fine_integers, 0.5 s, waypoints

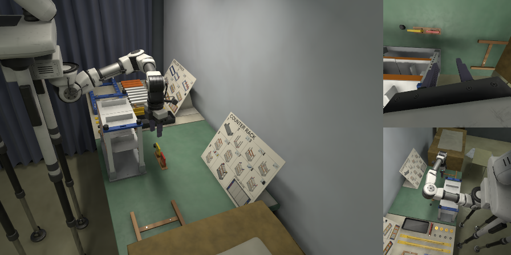R 567 -314 274, -1 0 -100, 29 -96 0, 44. Base. Camera 310 -1211 908, 36 76 -55, 92 -39 6
56666,-31423,27433,31083,4544,-159,4354,0,0,0

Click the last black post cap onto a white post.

56878,-31639,26503,31057,4295,-110,4354,0,-2,-2
